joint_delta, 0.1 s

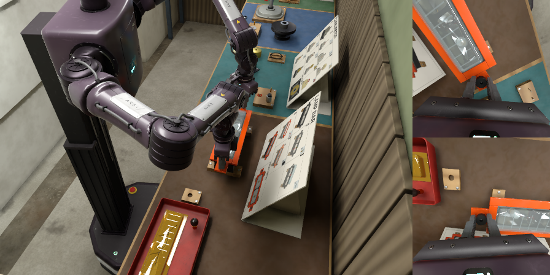R joints 89 40 -105 109 -75 -6 161, 421 -147 108, 0 0 -100, 5 100 0, 25. L joints 107 29 -132 97 -55 11 -161, 489 170 107, 0 0 -100, -69 73 0, 24. Torso joints 825. Base. Camera 415 -850 950, -5 69 -72, 100 7 0

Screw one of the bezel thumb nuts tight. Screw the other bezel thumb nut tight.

R499499501497500500506494 L500498499499501501492494 B500500500
